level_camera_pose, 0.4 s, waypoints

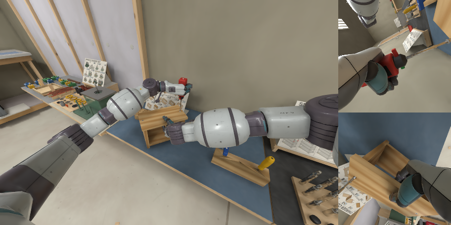R -29 481 554, -40 -1 92, 1 100 2, 11, tips 23 40 153, 32 72 154, 7 72 154. L 133 301 681, 74 6 67, -67 13 73, 0, tips 12 -56 140, 27 -38 131, 8 -43 97. Base. Head 18 37. Camera 1449, 0 60 80, 100 0 0
R493620389460499592501600502011t500500500i500500500m500500500 L533575420574506567433513573000t500500500i500500500m500500500 B500500500 E500500

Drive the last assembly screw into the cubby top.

R493620389460499591501600502000t510538483i497474488m500490496 L533577420575504566435514574000t505481492i499503497m501505496
